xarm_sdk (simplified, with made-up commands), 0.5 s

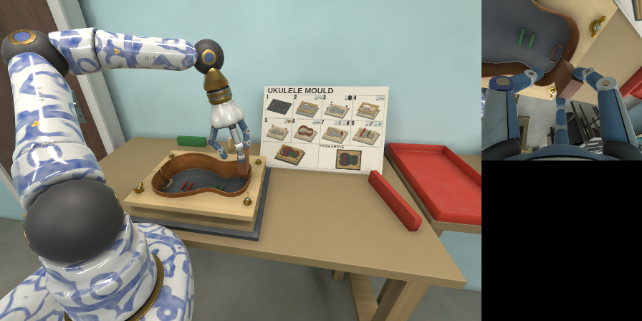R 419 -143 161, 1 -23 -97, 0 -97 23, 52, tips 0 -41 146, 29 14 150, -27 14 150. Base. Camera -117 -280 463, 84 20 -51, 21 -98 -4
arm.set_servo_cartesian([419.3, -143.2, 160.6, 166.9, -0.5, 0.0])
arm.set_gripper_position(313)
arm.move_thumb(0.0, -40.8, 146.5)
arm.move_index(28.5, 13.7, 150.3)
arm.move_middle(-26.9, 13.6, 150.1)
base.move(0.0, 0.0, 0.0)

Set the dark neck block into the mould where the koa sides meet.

arm.set_servo_cartesian([424.3, -137.4, 103.4, 167.2, 0.0, 0.6])
arm.set_gripper_position(224)
arm.move_thumb(0.0, -40.6, 146.4)
arm.move_index(18.6, 11.0, 148.2)
arm.move_middle(-16.7, 11.9, 147.7)
